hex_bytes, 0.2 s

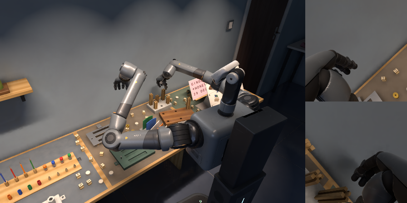R 101 856 1437, 26 94 21, -64 0 77, 43, tips 17 17 123, 26 76 125, 6 76 124, -13 40 66. L -149 678 1071, 0 100 0, 48 0 -88, 96, tips 17 13 122, 29 -106 123, 6 -107 125, -18 -107 121. Base. Camera 1012, 1 57 82, 100 -2 0

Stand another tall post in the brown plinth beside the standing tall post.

82D8048788007E4800A238008328007F47AE7F48007C0801800800800800800800800800800000800800800800800800800800800800800800800800800
